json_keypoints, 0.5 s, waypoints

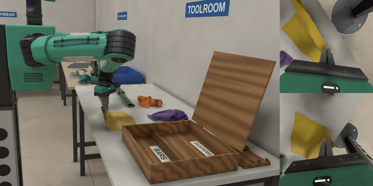R 379 -144 974, 3 11 -99, -77 -63 -9, 2. L 387 52 975, 2 -10 -99, -71 70 -9, 3. Base. Camera 175 -1433 1378, 28 93 -24, 96 -28 4
{"right": {"points": [376.2, -157.0, 1093.0, 387.9, -137.0, 974.7, 370.9, -151.0, 972.7]}, "left": {"points": [385.1, 64.2, 1094.6, 379.1, 59.5, 974.3, 395.3, 43.6, 976.2]}, "base": [0.0, 0.0, 0.000]}

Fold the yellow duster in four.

{"right": {"points": [372.6, -157.2, 1086.4, 383.3, -136.5, 968.0, 363.6, -152.3, 966.2]}, "left": {"points": [380.3, 65.3, 1087.6, 371.4, 60.6, 967.3, 389.5, 43.5, 969.2]}, "base": [0.0, -0.1, 0.000]}
